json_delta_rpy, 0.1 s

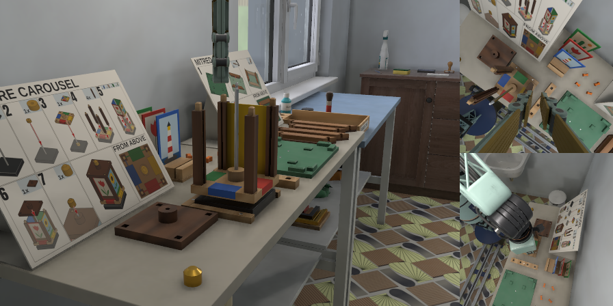R 799 -293 268, -1 1 -100, 49 -87 -1, 20. Camera 329 661 384, 41 -87 -27, -91 -43 0

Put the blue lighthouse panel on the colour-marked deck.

{"arm": {"position": {"x": 24.7, "y": -3.6, "z": -7.1}, "rotation": {"roll": 0.0, "pitch": 0.0, "yaw": 9.2}}}
